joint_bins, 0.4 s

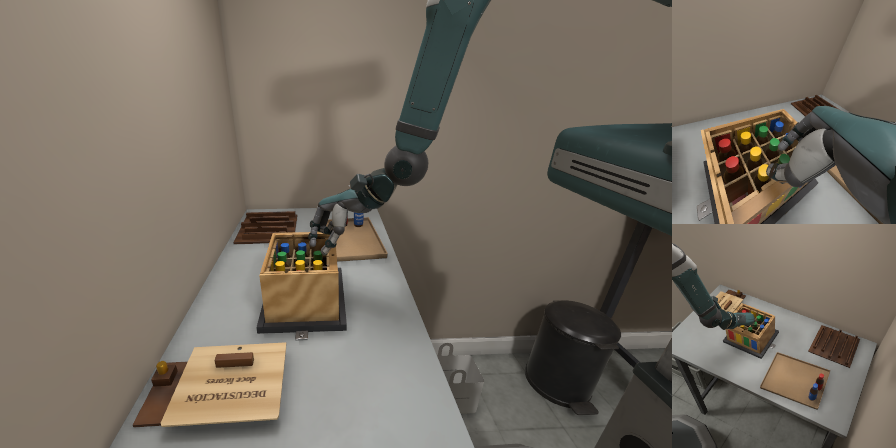R joints -66 56 111 -33 42, 262 541 939, -26 41 -88, 83 56 1, 15, tips 15 26 124, 15 68 126, 7 44 70. Torso joints 810. Base. Camera -320 537 1254, 91 -5 -42, -6 -100 -1

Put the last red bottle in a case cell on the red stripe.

158 123 111 158 93 40 128 128 128 128 128 128 128 128 130 128 128 128 128
